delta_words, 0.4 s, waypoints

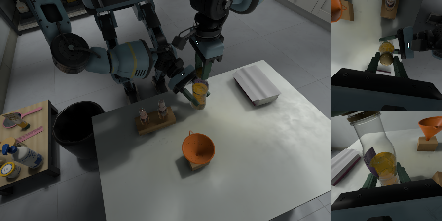R 91 511 403, 65 38 -66, -71 -1 -71, 49. L 81 386 411, -1 100 0, -30 0 95, 37. Base. Camera 565, -6 82 57, 100 8 0

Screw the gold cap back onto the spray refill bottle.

R right 0 tipaway 0 close 4 L right 2 down 3 away 3 cw 48 tipright 1 close 6 B500500500
